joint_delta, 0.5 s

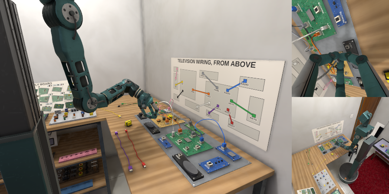R joints -28 2 101 -57 -82 -89, 502 63 923, 40 -10 -91, -47 83 -29, 3, tips 0 -11 151, 4 2 149, -12 7 151. Torso joints 799. Base. Camera 109 -684 1294, 41 87 -28, 90 -44 -5

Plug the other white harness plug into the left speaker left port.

R479498321447590804509t500527482i499499500m533480471 B500500500
